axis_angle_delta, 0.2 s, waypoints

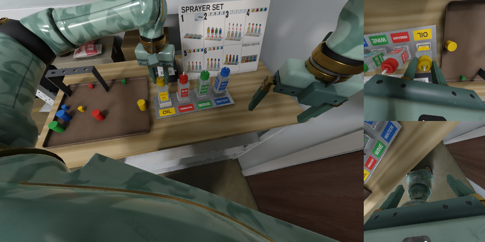R 398 -156 201, -1 0 -100, 0 -100 0, 110. L 474 208 139, -1 -1 -100, -20 98 0, 35. Base. Head 18 60. Camera 154 21 457, 48 15 -87, 31 -95 0

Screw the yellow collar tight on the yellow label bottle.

right position: 0.0 0.0 0.0
left position: 0.0 0.0 0.0; rotation: -0.02 0.00 -1.00 26.5; gripper: 2.7
base: 0.0 0.0 0.0
